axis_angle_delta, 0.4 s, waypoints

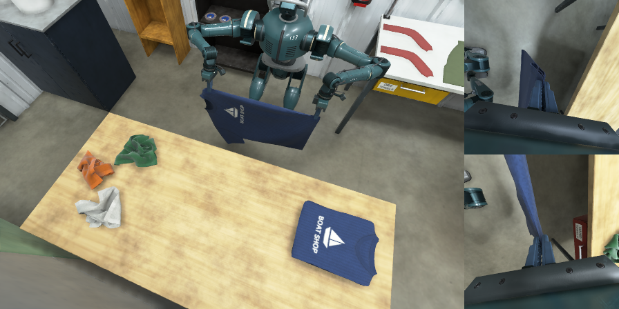R 455 -308 947, 26 0 -96, 96 1 26, 4. L 447 300 951, 26 0 -97, 97 0 26, 3. Base. Camera 1288 176 1936, -43 -19 -88, -36 93 -3

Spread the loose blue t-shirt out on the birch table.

right position: 0.0 0.0 0.0; gripper: 0.4
left position: 0.0 0.0 0.0; rotation: 0.79 0.60 -0.11 0.1; gripper: 0.0
base: 2.1 0.0 0.0
